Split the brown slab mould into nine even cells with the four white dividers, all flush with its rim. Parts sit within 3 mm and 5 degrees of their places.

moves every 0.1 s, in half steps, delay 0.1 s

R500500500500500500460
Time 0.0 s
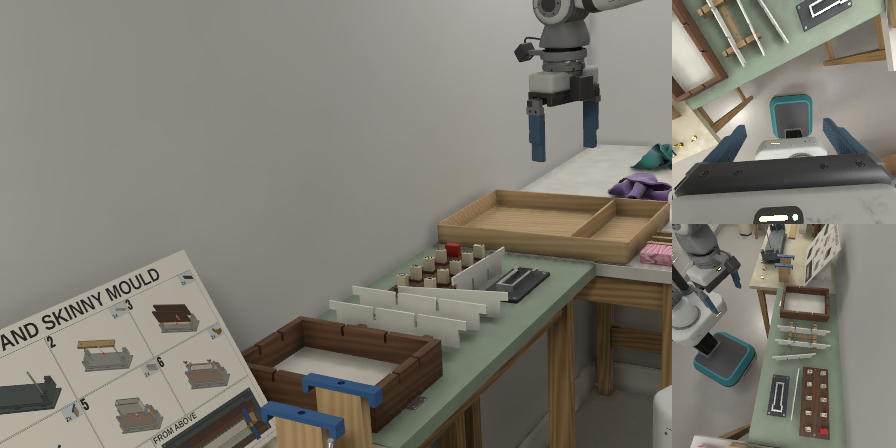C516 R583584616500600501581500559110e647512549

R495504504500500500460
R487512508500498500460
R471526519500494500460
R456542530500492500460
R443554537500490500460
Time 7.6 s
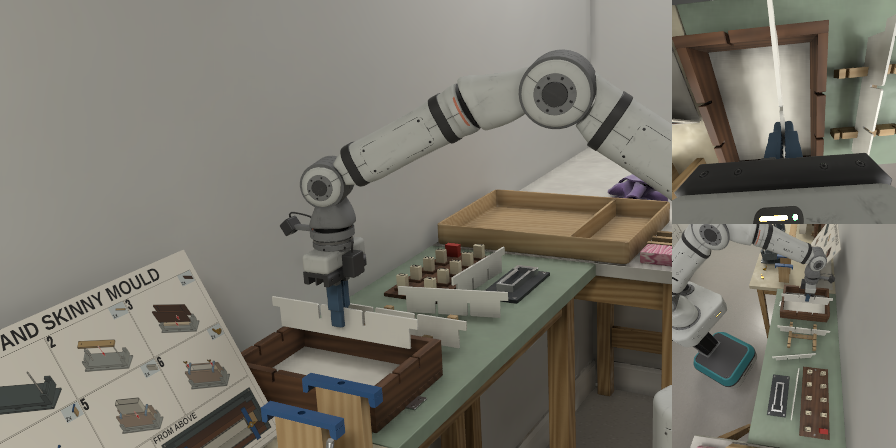C516 R489643604500600500556500583003e571552575

R500524497
R501528498
R500526500
R500520500
R500512500
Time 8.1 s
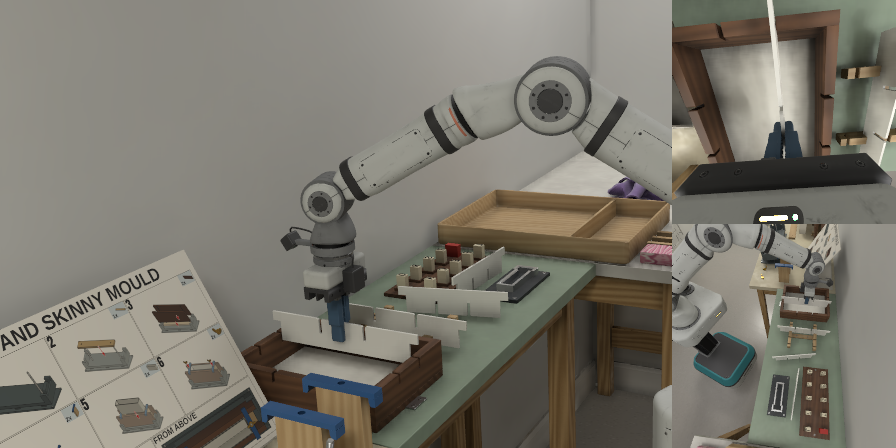C516 R489649603500600500555500583003e570554575

R501506498
hold
hold
hold
R500502500
R500506500
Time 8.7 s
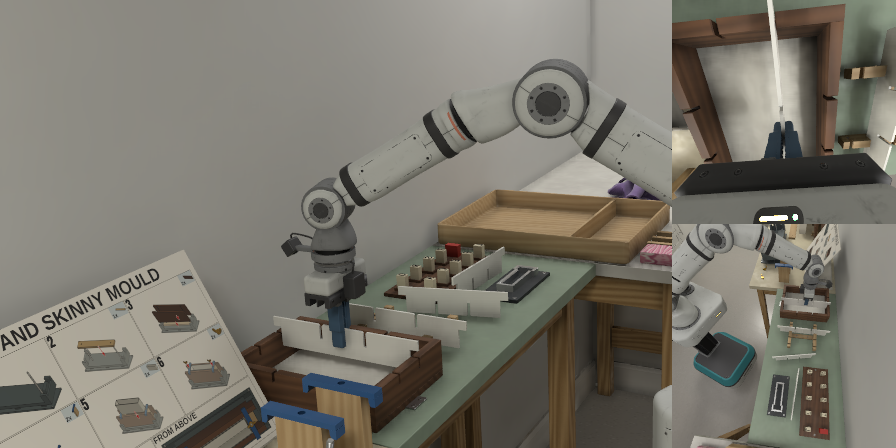C516 R489651603500600500555500583003e569555575

R500510500499500502500
R500510500
R500510500
R500510500
R500510500
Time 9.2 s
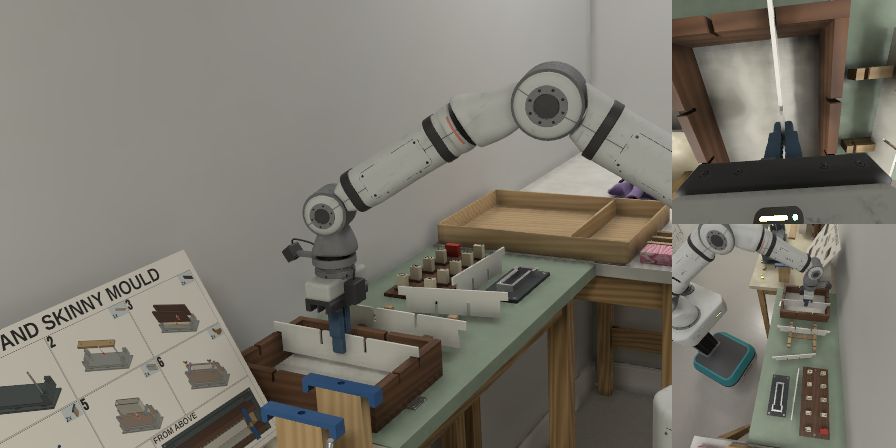C516 R489654603499600500556500583003e569555575

R500510500
R500510500
R500510500
R500510500
R500510500
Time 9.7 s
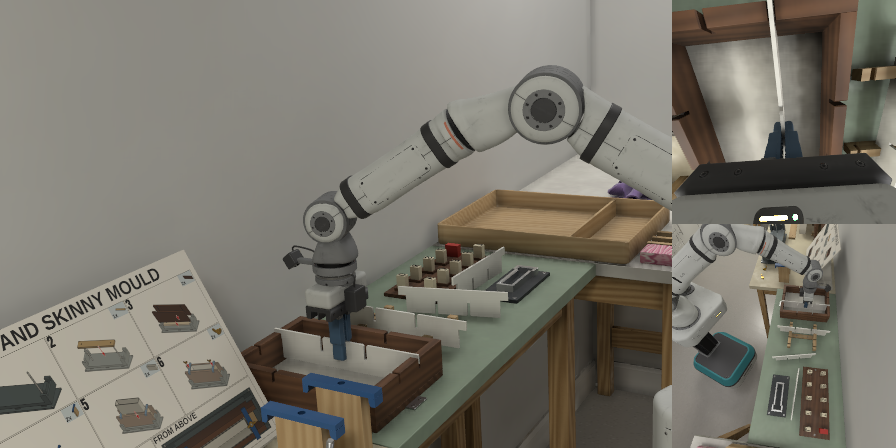C516 R489657603499600500555500583003e568557576

R500510500
R500510500
R500512500500500500500
hold
R500500500
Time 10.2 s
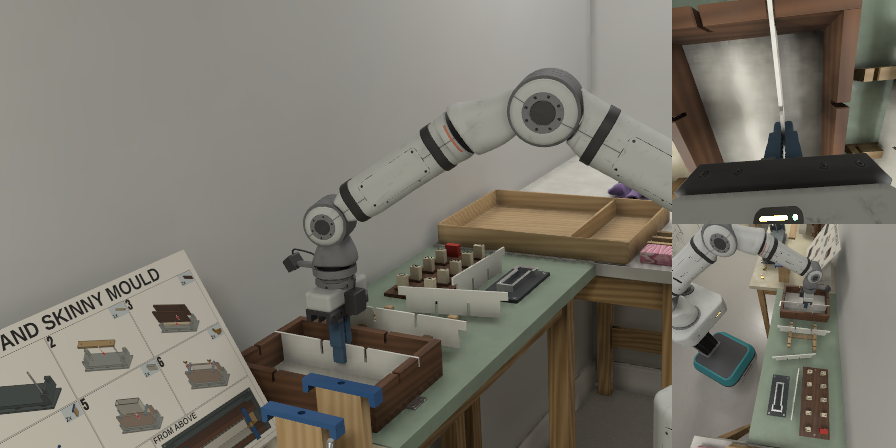C516 R489658603499600500555501583003e567558576

hold
hold
hold
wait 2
R500500500500500500527
hold
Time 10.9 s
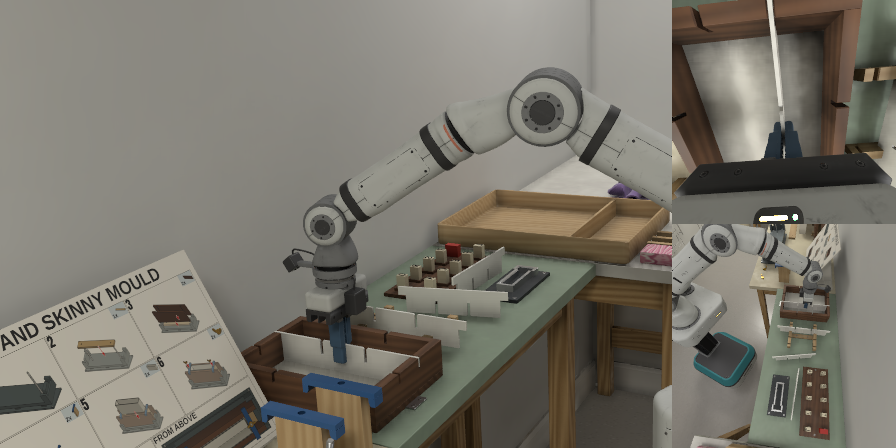C516 R489658603499600500555501583003e567557576

hold
hold
hold
hold
R501494498
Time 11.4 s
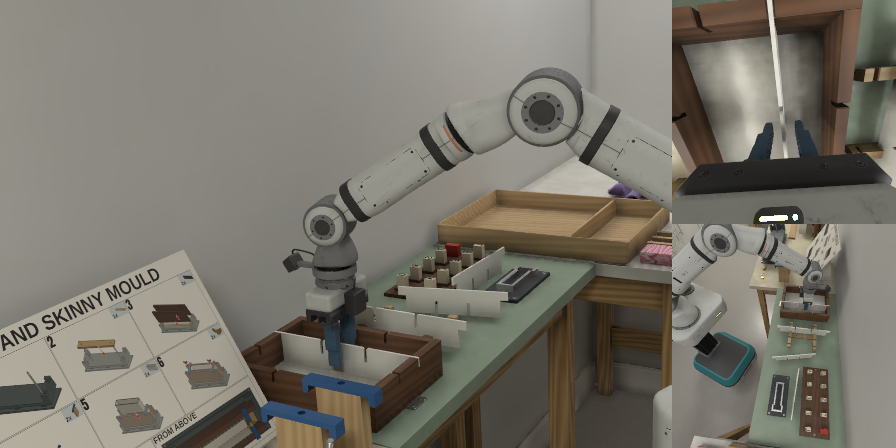C516 R489658603499600500555501583030e567557576

R501482498
R502462501
R500438503
R507432510
R520450527
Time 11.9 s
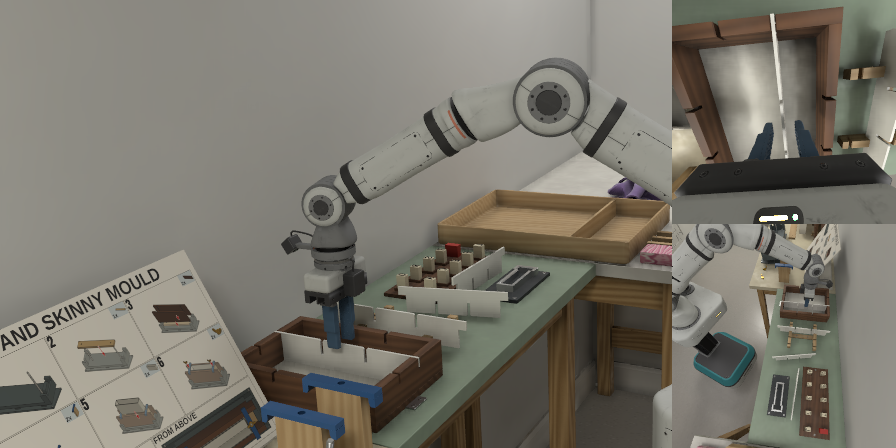C516 R489648604499600500555501583030e570554575

R534472548
R547488567
R555496580
R559500585
R557500581
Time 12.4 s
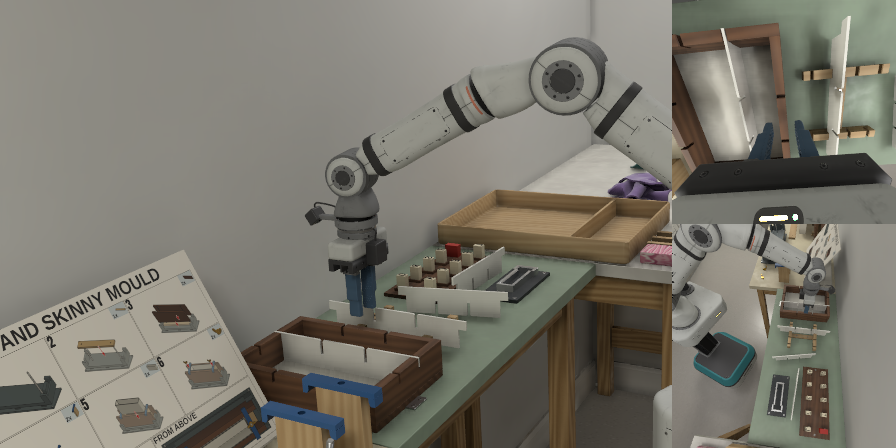C516 R500643620499600500555501583030e577548581

R553502574501502498500
R543506559
R532510544
R521512528
R511512516
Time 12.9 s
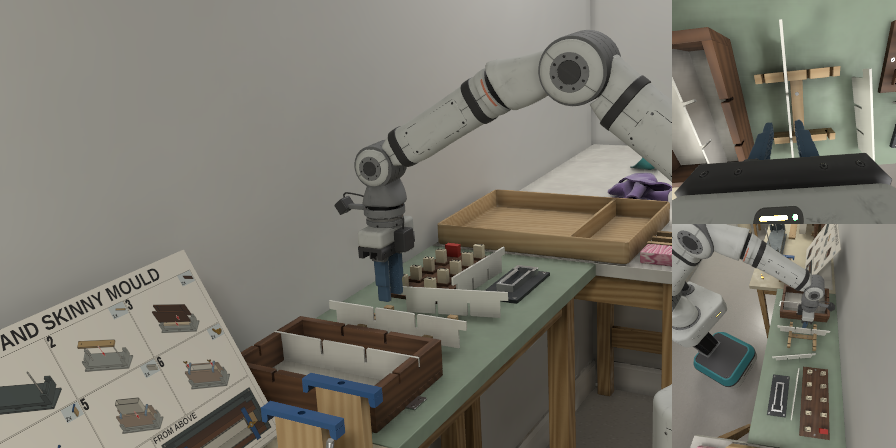C516 R513645636500600500556500583030e583547590

R504510505
R500506500
R500502500
hold
R500500500
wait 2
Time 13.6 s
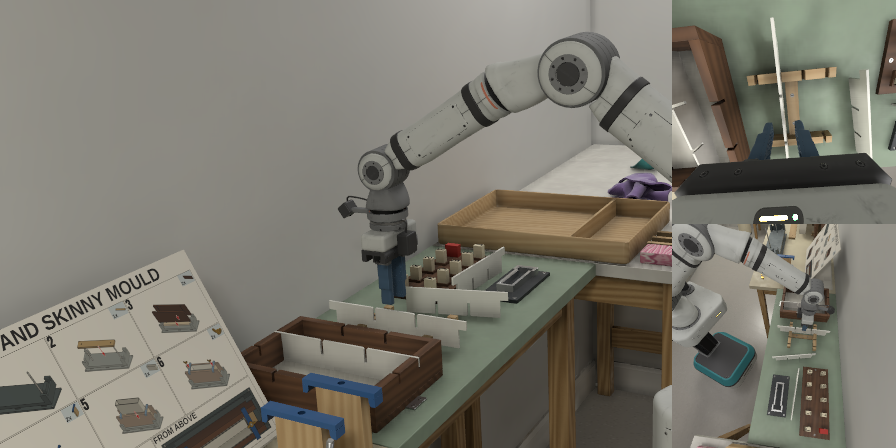C516 R513647637500600500556500583030e583548591

R500508500
R497518500
R496530502500498500500
R496538502
R499542502
R500538500
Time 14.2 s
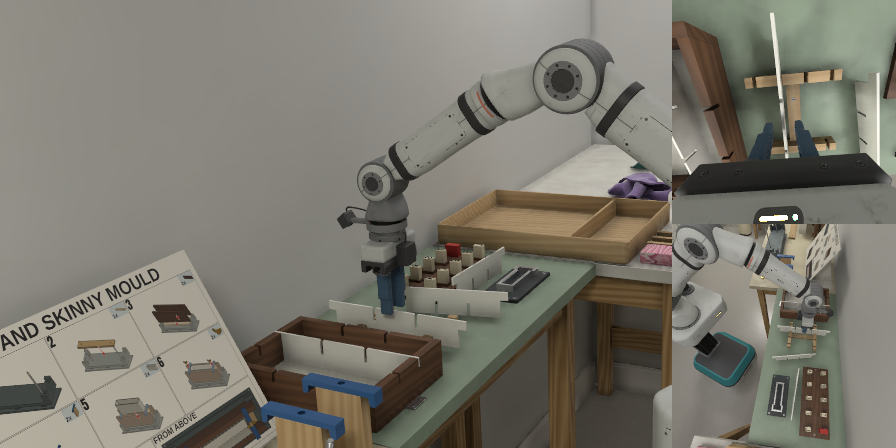C516 R512652637500600500555500583030e581551592

R500526500
R501516498
hold
R500502500
hold
